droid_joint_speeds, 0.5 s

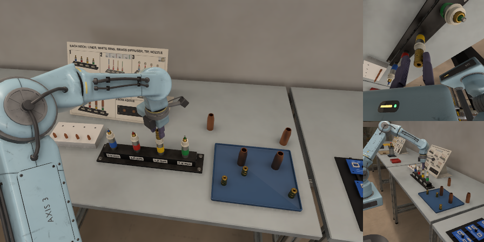R joints -30 41 -57 98 18 73 162, 572 -60 145, 1 -1 -100, -65 -76 0, 29. Torso joints 506. Base. Camera 48 -173 717, 71 6 -70, 6 -100 -3

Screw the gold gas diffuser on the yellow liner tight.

[0.05, -0.04, 0.06, 0.01, -0.04, -0.04, -0.19, 0.58, 0.000, 0.000, 0.000, 0.000]
